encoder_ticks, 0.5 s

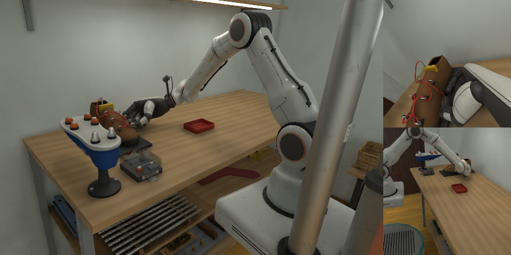R joints 3 38 96 65 63 -68, 698 224 41, -24 81 -54, 97 23 -10, 4, tips 24 48 155, 25 85 156, 9 62 105, -14 57 94, -30 55 85. Torso joints 390. Base. Camera -253 597 445, 75 -55 -37, -58 -82 4
2077,2480,3139,2793,2764,1270,4,24,48,155,25,85,156,9,62,105,-14,57,94,-30,55,85,390,0,0,2048

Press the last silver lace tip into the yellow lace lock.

2068,2506,3108,2768,2786,1270,4,24,48,155,25,85,156,9,62,105,-14,57,94,-30,56,84,390,0,0,2048
